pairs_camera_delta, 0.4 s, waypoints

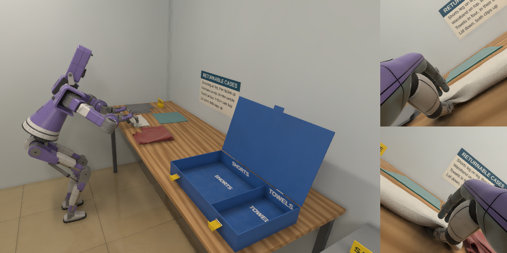R -473 -31 2066, 53 61 59, 68 -72 13, 20, tips 15 29 125, 21 64 126, 4 64 125, -13 65 121. L -564 -96 2215, 53 61 59, -71 70 -9, 19, tips 15 -30 124, 21 -64 125, 4 -64 126, -13 -64 121. Base. Camera 789, 6 -93 -37

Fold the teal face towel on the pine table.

R: position x=-15 y=+0 z=-9 rotation rx=-0.7 ry=-0.3 rz=+0.8 grip=+9 thumb thumb_x=+0 thumb_y=-3 thumb_z=+0 index index_x=+0 index_y=+4 index_z=+0 middle middle_x=+0 middle_y=+4 middle_z=+0 ring ring_x=+0 ring_y=+4 ring_z=+0 | L: position x=-15 y=+0 z=-9 rotation rx=-0.4 ry=-0.4 rz=+1.0 grip=+9 thumb thumb_x=+0 thumb_y=+4 thumb_z=+0 index index_x=+0 index_y=-4 index_z=+0 middle middle_x=+0 middle_y=-4 middle_z=+0 ring ring_x=+0 ring_y=-3 ring_z=+0 | base forward=+0 left=+0 turn_left=+0.0
